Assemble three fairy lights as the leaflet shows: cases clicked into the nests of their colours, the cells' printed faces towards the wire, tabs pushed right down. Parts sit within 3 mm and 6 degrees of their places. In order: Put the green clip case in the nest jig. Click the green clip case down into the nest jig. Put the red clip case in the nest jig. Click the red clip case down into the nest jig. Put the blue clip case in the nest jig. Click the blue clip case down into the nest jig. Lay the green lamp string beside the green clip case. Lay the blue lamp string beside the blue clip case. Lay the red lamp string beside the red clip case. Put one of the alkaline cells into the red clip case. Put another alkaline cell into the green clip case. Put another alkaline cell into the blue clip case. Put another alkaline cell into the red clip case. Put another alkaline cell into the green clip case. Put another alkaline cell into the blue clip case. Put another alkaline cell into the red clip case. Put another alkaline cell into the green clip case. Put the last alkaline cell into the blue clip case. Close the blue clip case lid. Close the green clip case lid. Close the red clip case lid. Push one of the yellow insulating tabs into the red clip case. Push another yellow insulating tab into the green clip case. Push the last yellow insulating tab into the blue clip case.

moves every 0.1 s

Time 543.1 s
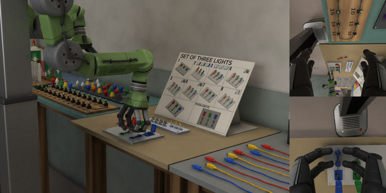C513 R486619621485598490439499580021t518481630i518518631m482519630r482482630e435546582 L433578732520593469583501556126t518574647i518426647m482426647r482574647e390530681

R497485510500498500500
R494486518500496500500
R492491529500494500500
R490496536499492501500
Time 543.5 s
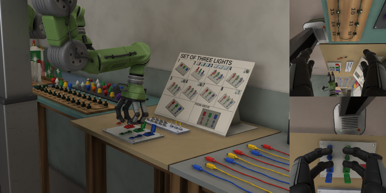C513 R484614630486598488434500575022t518481630i518519631m482519630r482481630e438546582 L433578732520593469583501556126t518574647i518426647m482426647r482574647e390530681

R488499545499491501500
R487500551500490501500
R486500553500489501500
R485499554500489501500
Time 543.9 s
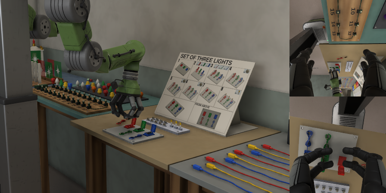C513 R478614651487598484424500565022t518481630i518519631m482519630r482481630e449548591 L433578732520593469583501556126t518574647i518426647m482426647r482574647e390530681

R485499553500489500500
R486499550501490500500
R488500543501491501500
R491502536501493501500
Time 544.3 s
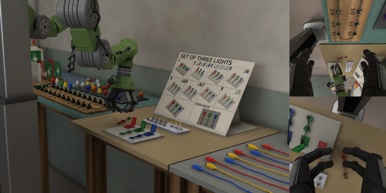C513 R473614671489598482416500554022t518481630i518519631m482519630r482481630e455548607 L433578732520593469583501556126t518574647i518426647m482426647r482574647e390530681

R494509526501495500500
R495516516501496500500
R498517507
R499513501
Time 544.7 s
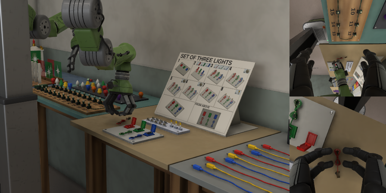C513 R472620677490598482413500550022t518481630i518519631m482519630r482481630e457548615 L433578732520593469583501556126t518574647i518426647m482426647r482574647e390530681

R500507499
R500502498
hold
hold
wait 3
